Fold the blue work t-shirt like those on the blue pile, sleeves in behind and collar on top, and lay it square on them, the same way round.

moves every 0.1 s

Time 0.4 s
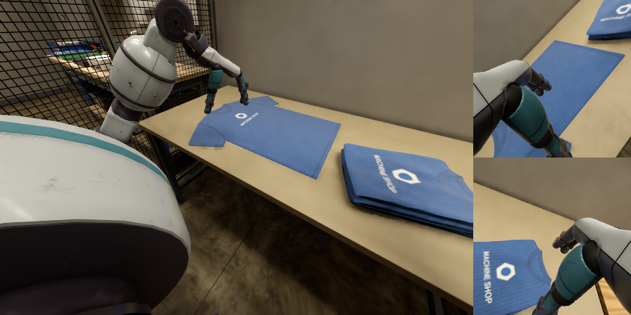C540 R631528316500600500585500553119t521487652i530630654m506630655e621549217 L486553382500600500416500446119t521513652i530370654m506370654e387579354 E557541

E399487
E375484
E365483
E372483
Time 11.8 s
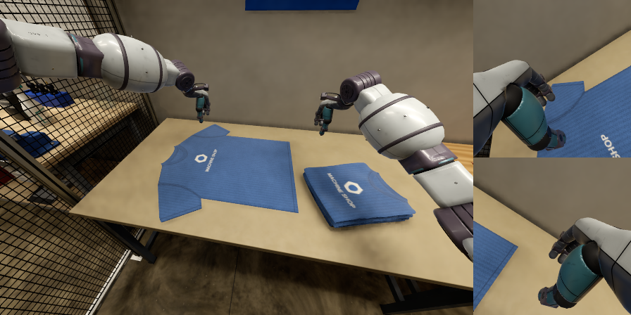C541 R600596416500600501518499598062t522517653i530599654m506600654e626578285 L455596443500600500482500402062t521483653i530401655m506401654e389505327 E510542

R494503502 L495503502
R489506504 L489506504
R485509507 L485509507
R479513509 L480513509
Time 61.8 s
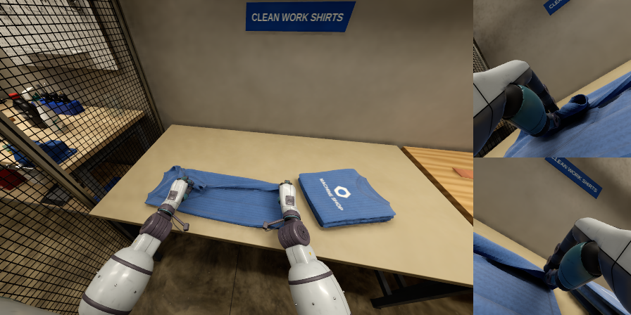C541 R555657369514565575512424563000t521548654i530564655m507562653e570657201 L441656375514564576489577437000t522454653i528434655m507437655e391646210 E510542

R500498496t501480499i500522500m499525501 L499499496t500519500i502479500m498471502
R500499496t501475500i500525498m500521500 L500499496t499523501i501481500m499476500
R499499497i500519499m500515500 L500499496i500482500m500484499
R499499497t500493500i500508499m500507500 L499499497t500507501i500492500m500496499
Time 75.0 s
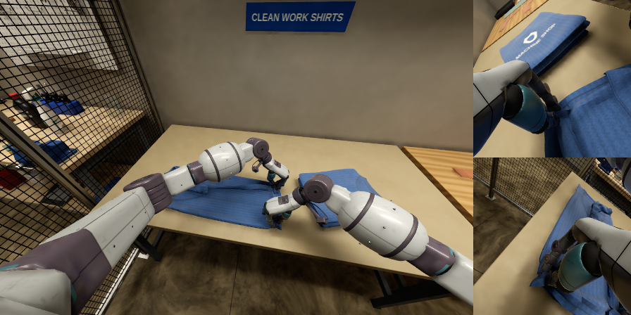C541 R539660332501600500401501514000t519547653i535561653m504565655e640604249 L549660377500600500401500515000t520451653i529432656m506442652e428605327 E510542

R499488501500500499500i493484492 L499489500
R498484500499500499500i494483492 L498485501500500499500
R496480500499500498500t508534485i497481491 L497480501500500498500i500525489
R495478501 L495478501
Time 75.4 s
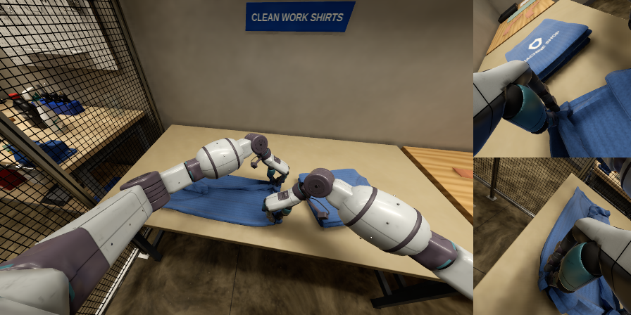C541 R538653332503600500401503515000t516547653i530563654m504565655e640602251 L548653377502600500401502515000t521450653i531432656m505442652e426604327 E510542

R494476501500500498500m503487494 L494476501499500498500
R493475501499500498500 L493474501
R491473502499500498500 L490474502499500498500
R488473502499500498500m501487493 L488473503499500498500
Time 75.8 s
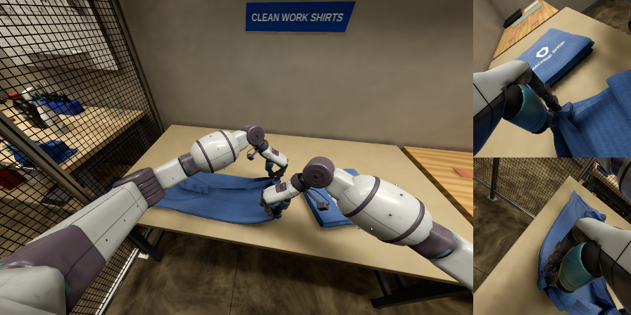C541 R535644333505600499401505515000t517547653i530563654m506565656e639599256 L546643378505600499401505515000t521450653i533433656m506443652e422601329 E510542

R485473503499500498500 L485474503499500498500e485489503
R483473504499500498500 L483472504
R481473504499500498500 L481473504499500498500
R480474504500499498500 L480475504499500498500
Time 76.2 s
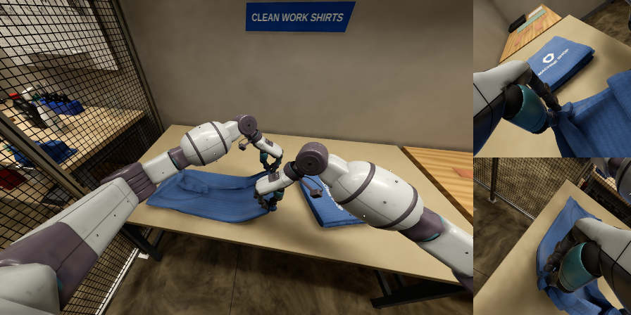C541 R527631334508600498401508514000t517547653i530563654m506565656e635597265 L538631379508600498401508514000t521450653i533433656m506443652e415596330 E510542

R480476504500499498500 L479477504499500498500
R480477505500500498500 L479477505500500498500
R479479505499500497500 L479479505499501498500
R478480504499500497500 L478479505499501497500
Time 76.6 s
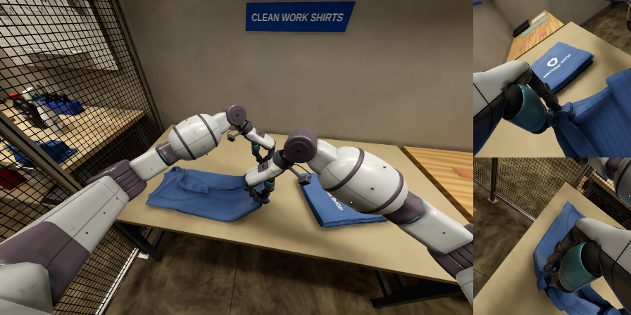C541 R519621336512599498402512514000t517547653i530563654m506565656e629595276 L529621382511599498402511515000t521450653i533433656m506443652e408593329 E510542

R477481505499500497500 L476481505499500497500
R476482505500500497500 L475482505499500497500
R475483505500500497500e480490527 L475483505499500497500e481492497
R474484505500500497500 L474484506499500497500
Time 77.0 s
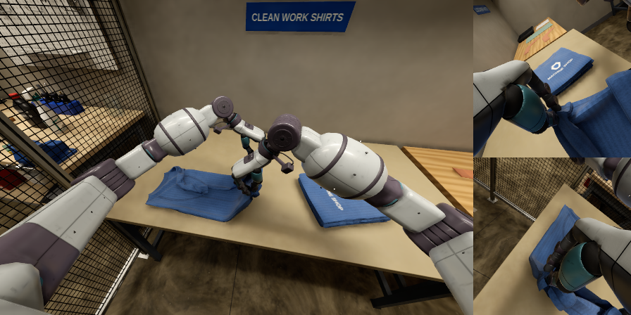C541 R509613338516599497402516514000t517547653i530563654m506565656e620592288 L519613384516599497402516515000t521450653i533433656m506443652e400591327 E510542

R474485506 L473486506499500498500
R474486506500500498500 L474487505499500498500
R478489505499500498500 L477489505500500498500
R480491504500500498500 L480491504500500498500
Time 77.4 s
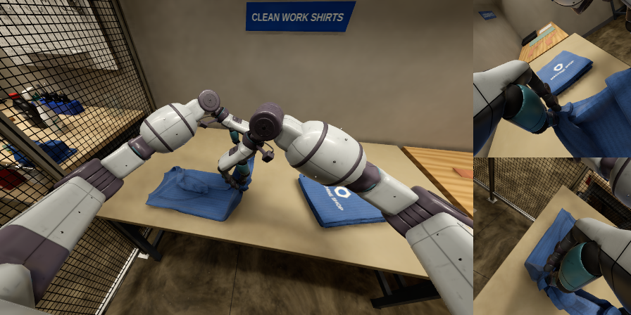C541 R499608341519598496403519514000t517547653i530563654m506565655e611588298 L509608386519598497403519514000t521450653i533433656m506443652e393589325 E510542

R484493503500500498500 L484493504
R488495502 L487495503499500499500
R491497502 L492497502
R495498501 L494499501
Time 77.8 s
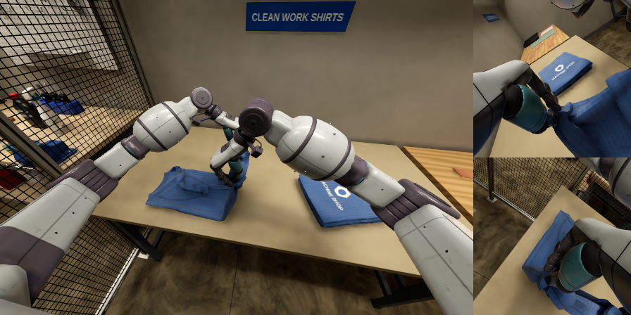C541 R494606342521598496403521514000t517547653i530563654m506565655e605587302 L504606387520598496403521514000t521450653i533433656m506443652e390588323 E510542

R497499500500500500500
hold
R500500500
hold
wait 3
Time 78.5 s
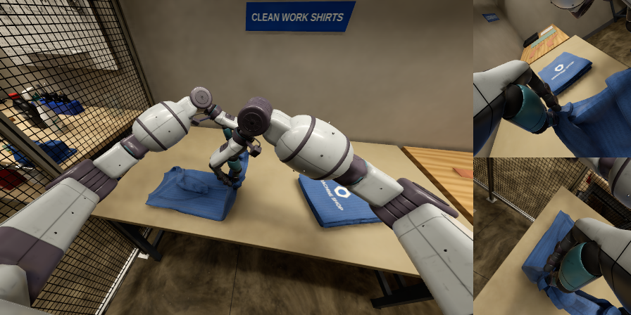C541 R494606342521598496403521514000t517547653i530563654m506565655e604586303 L503606387520598496403520514000t521450653i533433656m506443652e389588323 E510542

hold
B500503500
B500509500
B500517500
B500524500
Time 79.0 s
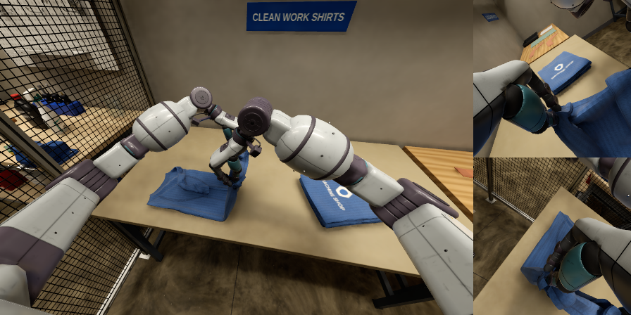C541 R493606342520598496403520514000t517547653i530563654m506565655e603587303 L503606387520598496403520514000t521450653i533433656m506443652e388588324 E510542

L496500501500500499500 B500529500
B500532500
B500534500
B500534500
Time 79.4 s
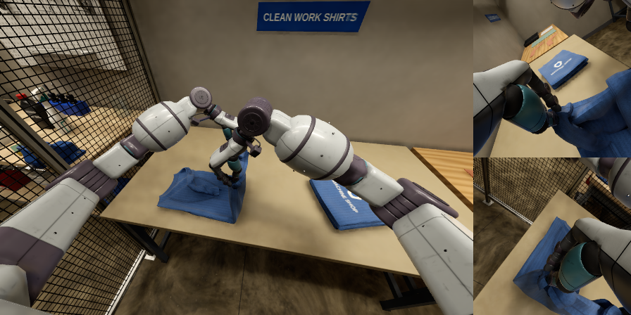C541 R494606342521598496403521514000t517547653i530563654m506565655e605586303 L503606387520598496403521514000t521450653i533433656m506443652e389588323 E510542

B500533500
B500529500
B500524500
B500518500
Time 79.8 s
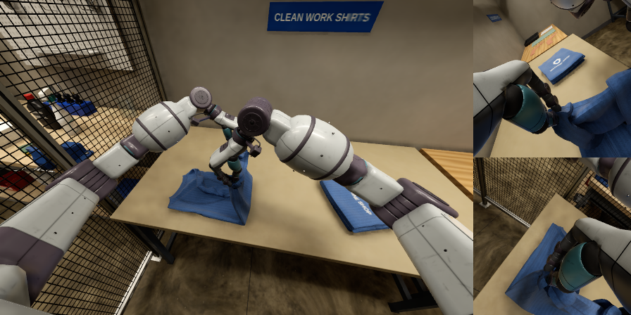C541 R494606342521598496403521514000t517547653i530563654m506565655e605586303 L503606387521598496403521514000t521450653i533433656m506443652e390588323 E510542

B500511500
hold
hold
B500500500
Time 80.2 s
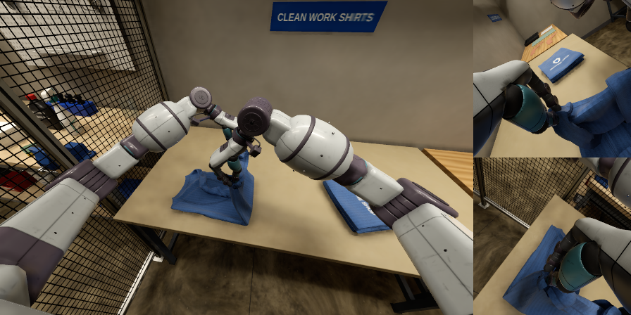C541 R494606342521598496403521514000t517547653i530563654m506565655e605586303 L503606387521598496403521514000t521450653i533433656m506443652e389588323 E510542

hold
hold
hold
hold
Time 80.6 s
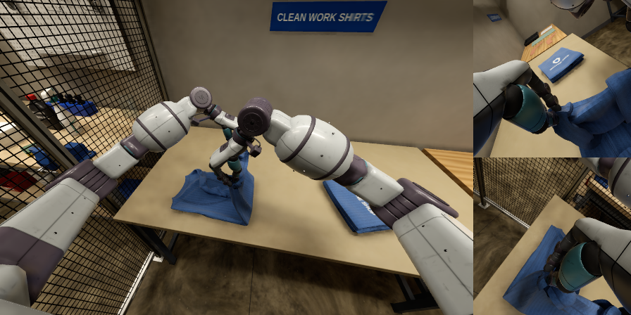C541 R494606342521598496403521514000t517547653i530563654m506565655e605586303 L503606387520598496403521514000t521450653i533433656m506443652e390588323 E510542

hold
hold
hold
hold
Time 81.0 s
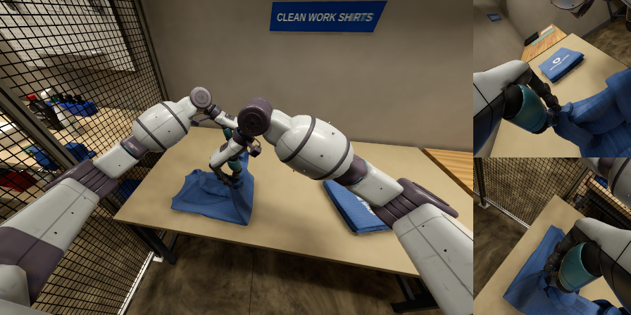C541 R494606342521598496403521514000t517547653i530563654m506565655e604586303 L503606387520598496403521514000t521450653i533433656m506443652e389588323 E510542

hold
hold
R499500500 L499500500
R497500501 L497500501
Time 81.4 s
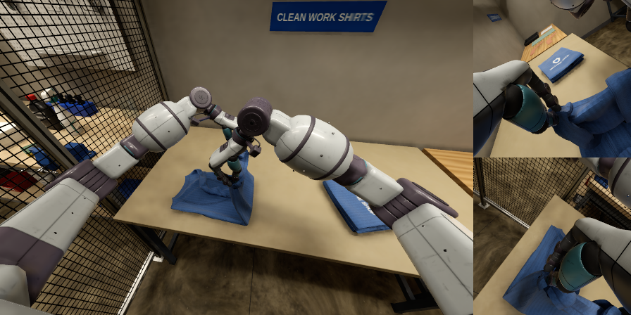C541 R493606342521598496403521514000t517547653i530563654m506565655e604586303 L503606387520598496403521514000t521450653i533433656m506443652e389588323 E510542

R493501501500500499500 L493501501500500499500
R490502502 L490502502
R487503503500500498500 L487503503500500498500
R484504504500501498500 L484503504500500498500
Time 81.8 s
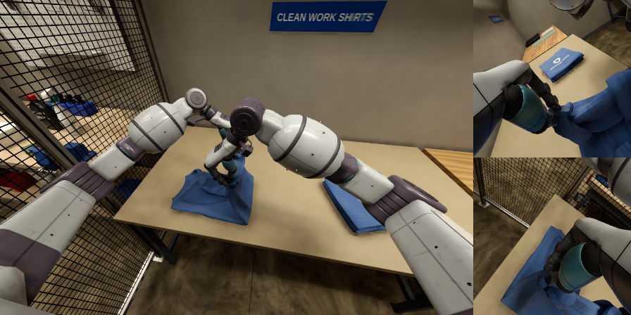C541 R490607343522597496404522514000t517547653i530563654m506565655e601586305 L499607388522597496404522514000t521450653i533433656m506443652e387589322 E510542

R481505504500501497500 L481505504499501497500
R479507505500500497500 L478507504499501497500
R476509505500500497500 L475510505500500497500
R474510506500501497500 L474510506500500497500
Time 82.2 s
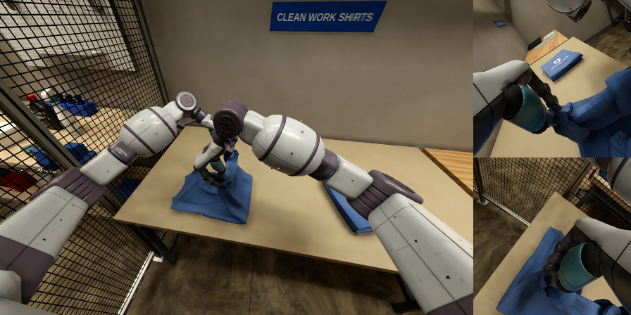C541 R480610345527596495405527514000t517547653i530563654m506565655e592586310 L489610390527596495405527515000t521450653i533433656m506443652e382590318 E510542

R474511506500501497500 L473511506499501497500
R474512505500500497500 L474512505499501497500e489502491
R475514505500500497500 L475514505500500497500e489502490
R476514505500501497500 L476514505500500497500e491504490
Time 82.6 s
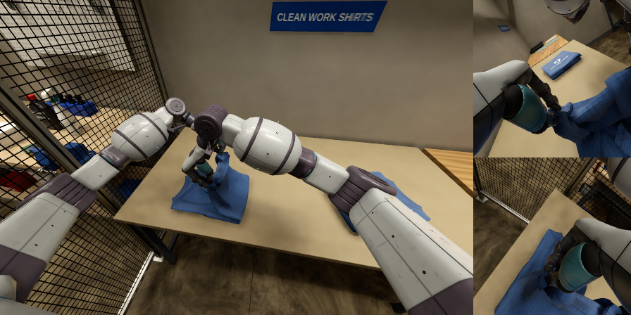C541 R469616348531595494406532515000t517547653i530563654m506565655e580586314 L479615393531595495406532515000t521450653i533433656m506443652e378592313 E510542

R477514505500501497500 L476514506500500497500e493505491
R477517505500500496500 L477517505499501496500e494506492
R477518505500500496500 L477518506499501496500
R476520505500501496500 L477520505499501496500
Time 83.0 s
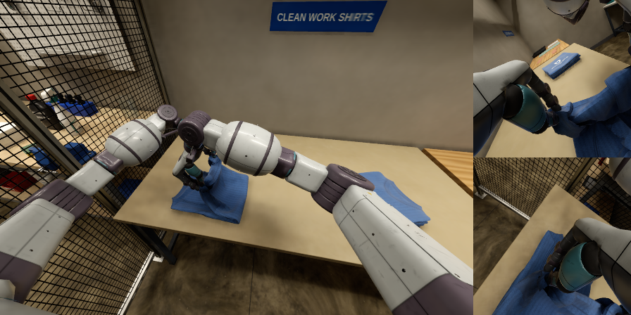C541 R460622350537593493409538515000t517547653i530563654m506565655e569586317 L469622395537593493409537516000t521450653i533433656m506443652e375594310 E510542

R477522505500501497500 L477522505500500496500
R478524505500500497500 L477523505500500497500
R479525505501500496500 L479525505499500497500
R480525504501500496500e477492505 L481524505499501496500
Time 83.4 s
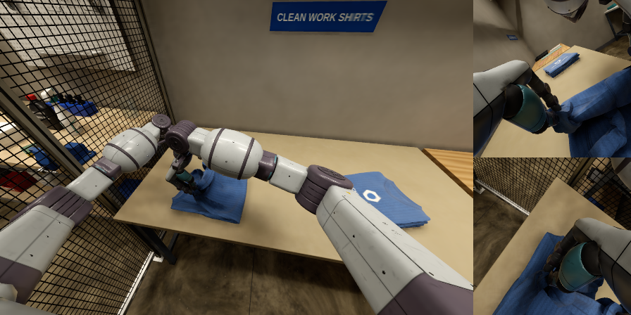C541 R451633352542590492411543516000t517547653i530563654m506565655e557588318 L460632397542590492411543515000t521450653i533433656m506443652e375598307 E510542

R481526503500500496500e482480509 L481525504500501496500
R483525504500500497500e483475511 L483524504500500497500
R485524503500501498500e482488505 L485525503500500498500
R487523503500501498500e483501500 L486523503500500498500
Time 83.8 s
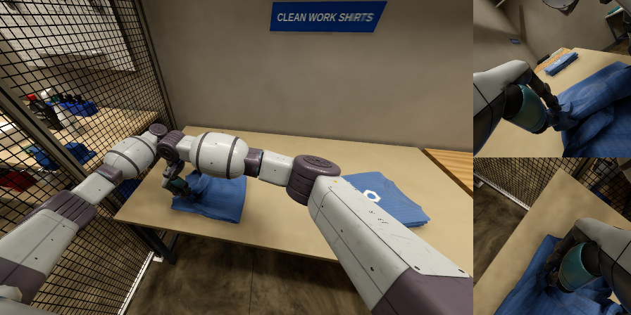C541 R444643353547588491414548516000t517547653i530563654m506565655e549581321 L453642399547588492413547516000t521450653i533433656m506443652e377601306 E510542

R489521503500500499500e484507498 L488520503
R490520502e486508497 L490519502499500499500
R492516502501500500500 L492515502
R493514501500500499500 L494513501500500499500
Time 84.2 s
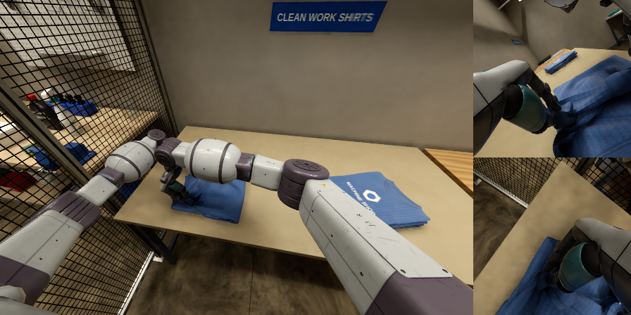C541 R440651354548587491414549516000t517547653i530563654m506565655e543583320 L449650400548587491414549515000t521450653i533432656m506443652e379603306 E510542

R495513500 L496512500
R496510500 L496509501
R498506501501500500500 L497506501
R499503500
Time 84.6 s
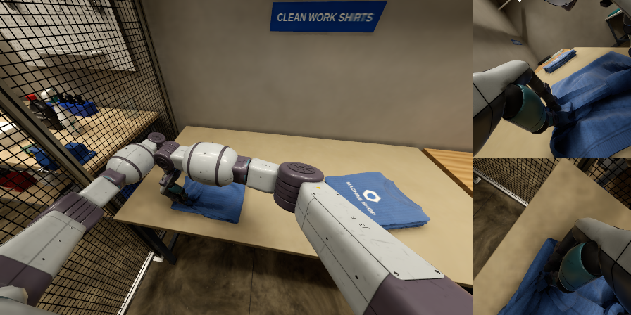C541 R439655355549587491415550516000t517547653i530563654m506565655e540585319 L448653400549587491415550516000t521450653i533432656m506443652e380604306 E510542

R499501500 L500501500
hold
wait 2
R500502499 L499502500500500499500
R500504497 L499504500
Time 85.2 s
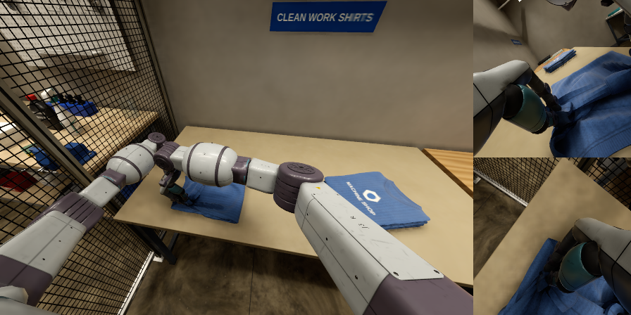C541 R439655355549587491415550516000t517547653i530563654m506565655e540586319 L448654400549587491415550516000t521450653i533432656m506443652e380604306 E510542

R499506496 L499505500
R499505497 L500504500
L500503500
hold
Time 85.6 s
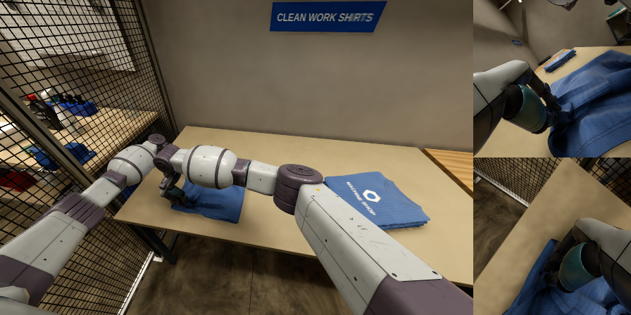C541 R439657353549587491415550516000t517547653i530563654m506565655e540587318 L448655400549586491415550516000t521450653i533432656m506443652e381605306 E510542

R500500500
hold
Rt508534486 Lt504469486i496524489m501505497
R499499500t507522491i499491495m500496496 L499499500t503481492i496514494m501497500
R498499500t505499498i500510500m499512499 L498499500t501504498i498492499m500482502
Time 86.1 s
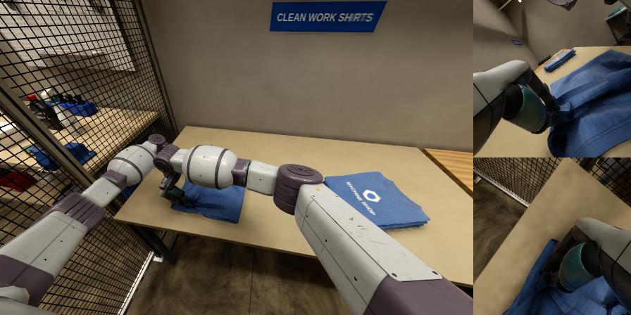C541 R438657353549587491415550516000t517547653i530563654m506566655e540587318 L447655400549587491415550516000t521449653i530431656m506442652e381605306 E510542

R498498500t505483500i500527502m499521500 L497498500t501522501i500486499m500475503
R497498500t505478501i500522500m500516499 L497498500t501525501i500481499m500480501
R497498501t502481501i499517500m500513500 L498498501t500520501m500484501
R498498501t500493500i500504499m500505500 L498498501t500507500i500493500m500492501
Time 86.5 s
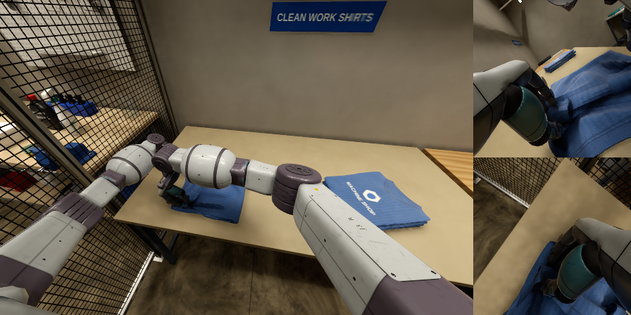C541 R437656353549587491415550516038t522529653i530588654m506585654e538586319 L446654400549587491415550516037t521472653i530413655m506416654e380605306 E510542

R498498501 L498498500t500501500i500499500m500495501
R498498501 L497498500
R498498500 L497498500t500499500
R498498500
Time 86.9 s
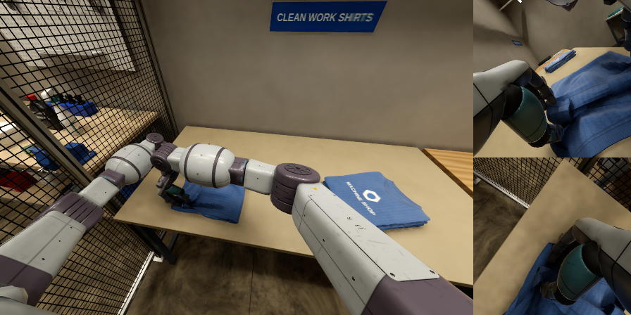C541 R436656354549587491415550516041t522527653i530589654m506588654e538586319 L445654400549587491415550516041t521473653i530411655m506412655e380604306 E510542

L499499501
hold
hold
hold
R499499501 L499499500
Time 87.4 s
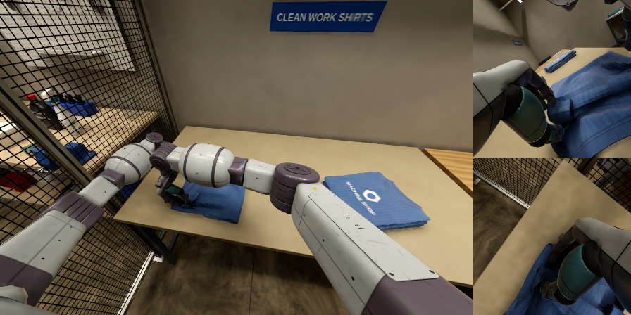C541 R436655354549587491415550516041t522527653i530589654m506588654e537586319 L445653400549587491415550516041t522472653i530411655m506412655e380604306 E510542

R498497501 L498497500
R496495501 L496494501e495495501
R495492501 L495492501
R495489501500499501500 L494490501500500501500
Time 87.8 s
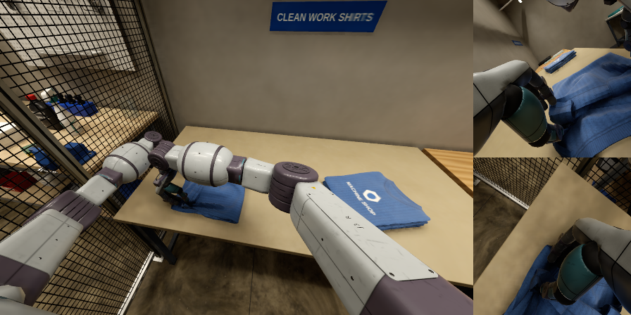C541 R435654354549587491415550516041t522527653i530589654m506588654e536585319 L444652401549587491415550516041t522472653i530411655m506412655e378602307 E510542

R495486500 L495487500500500502500
R497484500500500501500e501491503 L497485500
R498482500500500502500e504490504 L499483500501500502500
R503480499500500504500 L503481499501500504500
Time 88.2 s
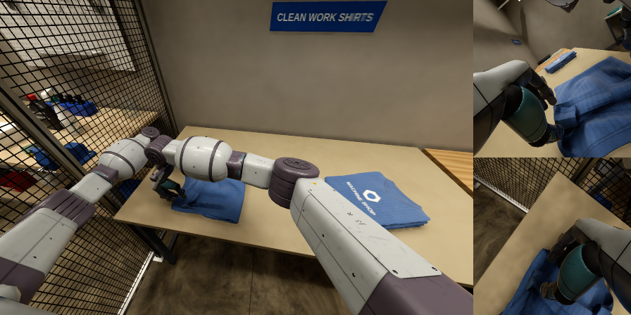C541 R433646354547588492414548515041t522527653i530589654m506588654e536581320 L442645401547588492414548516041t522472653i530411655m506412655e376600306 E510542

R509480497500500506500 L509481498501500506500
R519479497501500506500e535486507 L518480497501500506500
R526479495501500507500e543481507 L526479496501500506500
R531481493501500507500e548489502 L531481494501500507500
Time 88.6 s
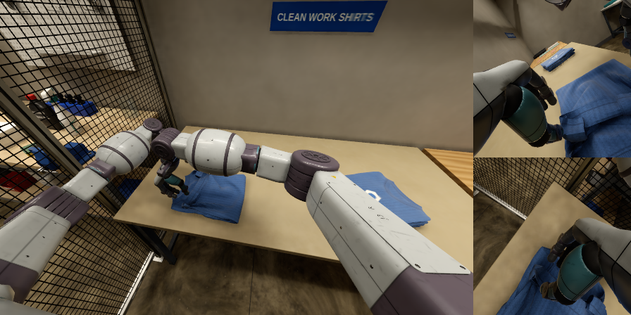C541 R439638353539592494410540516041t522527653i530589654m506588654e550576322 L448637400539592493410539517041t522472653i530411655m506412655e373597306 E510542

R534486492500501507500e549501496 L534485493501500507500
R534491492500500507500 L534492492501500506500
R533495493500500507500 L534495494501500506500
R533499493500500507500 L534499494501500507500e507497508
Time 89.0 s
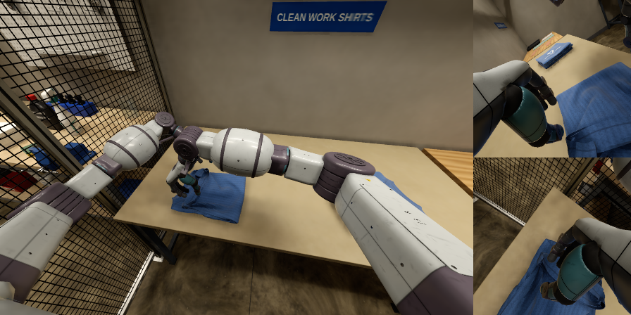C541 R453633350529596495406529517041t522527653i530589654m506588654e570578320 L462633397529596495406529517041t522472653i530411655m506412655e375596309 E510542

R535501493500500507500 L534500493501500507500
R536501493501500507500e545518479 L536500493501499507500
R537502492501500507500 L538502493501499507500
R539504492501499507500 L540504492502500507500
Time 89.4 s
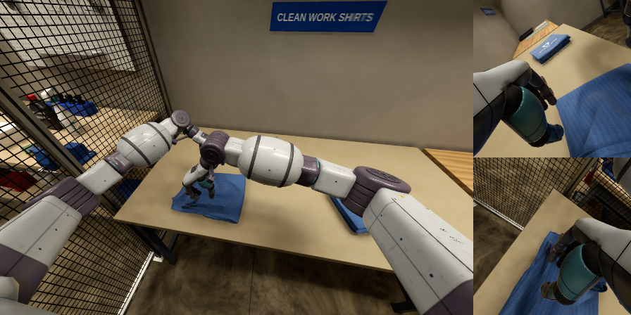C541 R467634346519598497403519517041t522527653i530589654m506588654e589585311 L477633394518598496403519517041t522472653i530411655m506412655e380595313 E510542

R541506493500499507500 L540505492502500507500
R541508493500500507500 L542508492501500507500
R540509492500500507500 L541510493501499507500
R536509492501500506500 L537510493501499506500e521501513
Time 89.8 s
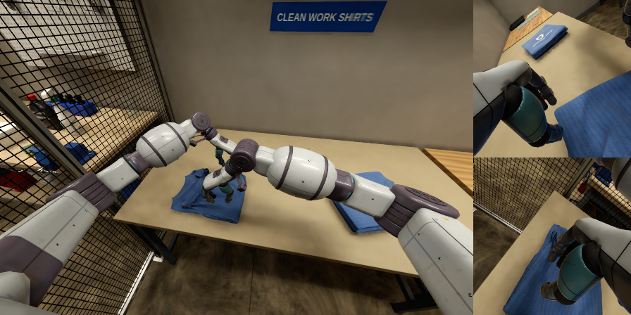C541 R484637343508600499402508516041t522527653i530589654m506588654e608590298 L493637390508600498402508517041t522472653i530411655m506412655e389596318 E510542

R532509494501500505500 L532509494501500505500e518500511
R525510495500500504500 L526509495501500504500
R520508497500499503500 L520508496501500503500
R513506498500499502500 L514506497
